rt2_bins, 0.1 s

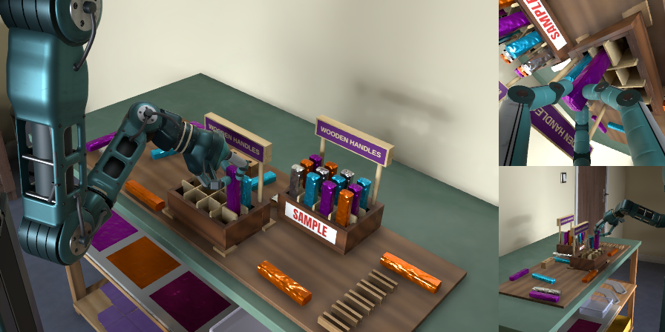R 361 173 186, 51 30 -80, -78 56 -28, 21, tips 0 -22 152, 9 5 150, -21 12 151. Base. Camera 141 -757 834, 23 81 -55, 97 -26 2

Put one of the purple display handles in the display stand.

0 128 127 126 128 128 128 245 128 128 128 128 128 128 128 128 128 128 128 128
